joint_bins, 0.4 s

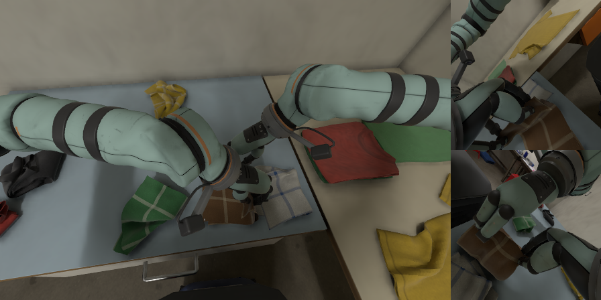R joints 92 68 -68 123 123 -61 -7, 429 -69 219, 0 2 -100, -6 100 2, 0, tips 12 36 103, 17 48 105, 4 50 105. L joints 98 41 -69 128 93 -67 44, 351 -74 218, 0 -2 -100, -6 100 -2, 0, tips 14 -37 102, 19 -48 105, 4 -48 104. Torso joints 128. Base. Head -5 38. Camera 227 -8 567, 57 -7 -82, -8 -100 2

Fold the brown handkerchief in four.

128 125 127 127 125 129 130 1 128 128 128 128 128 128 128 128 128 127 130 128 129 128 129 127 0 128 128 128 128 128 128 128 128 128 128 128 128 128 128 128
